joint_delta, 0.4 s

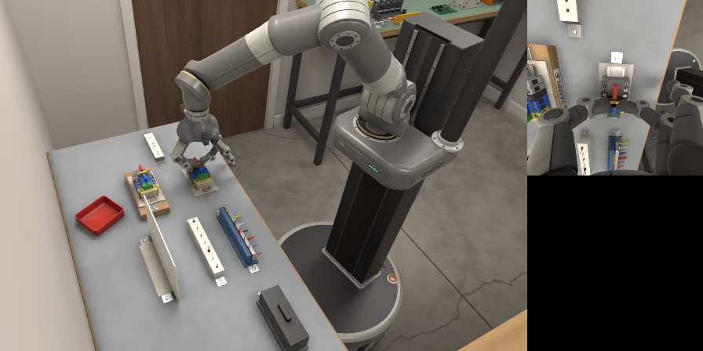R joints -7 40 -48 108 24 57 114, 510 -261 965, 1 0 -100, -98 17 -1, 11, tips 0 -19 158, 30 94 176, 0 15 160, -30 95 176. Torso joints 809. Camera 983 539 1831, -49 -53 -70, -79 61 9

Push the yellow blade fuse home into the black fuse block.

R491484486497477520504507t500497500i500506497m500504500r500505497
